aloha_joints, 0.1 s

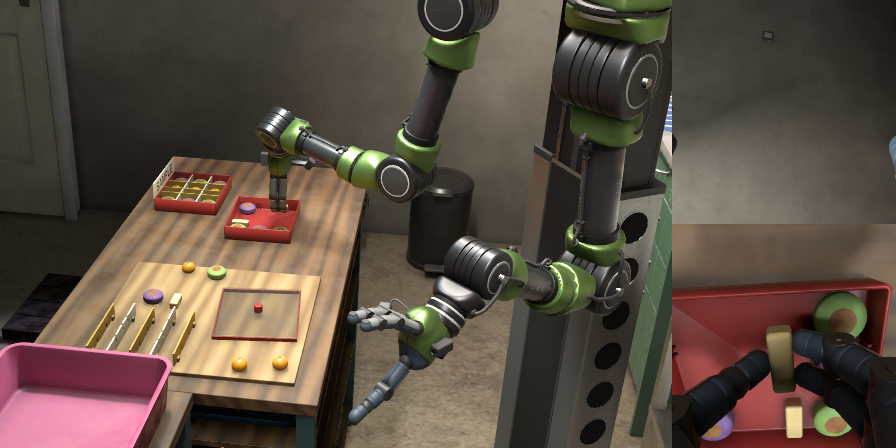R joints 57 7 93 -34 -79 -120, 286 -642 71, 1 0 -100, 44 90 1, 12, tips 0 -16 146, 12 13 147, -12 13 147. L joints 20 -15 135 0 -69 0, 531 383 334, 94 34 0, 1 0 -100, 126, tips 0 75 145, 12 -74 147, -12 -74 147. Torso joints 679. Base. Camera 946 1251 1023, -35 -82 -45, -92 38 3
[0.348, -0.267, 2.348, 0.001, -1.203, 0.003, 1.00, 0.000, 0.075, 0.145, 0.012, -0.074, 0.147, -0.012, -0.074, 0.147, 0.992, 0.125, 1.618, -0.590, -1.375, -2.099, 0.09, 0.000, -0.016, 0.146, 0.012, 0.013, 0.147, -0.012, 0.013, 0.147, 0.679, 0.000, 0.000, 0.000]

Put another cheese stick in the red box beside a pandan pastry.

[0.347, -0.266, 2.347, 0.000, -1.203, 0.004, 1.00, 0.000, 0.075, 0.145, 0.012, -0.074, 0.147, -0.012, -0.074, 0.147, 1.024, 0.126, 1.596, -0.607, -1.357, -2.085, 0.00, 0.000, -0.013, 0.145, 0.012, 0.010, 0.146, -0.012, 0.010, 0.146, 0.679, 0.000, 0.000, 0.000]
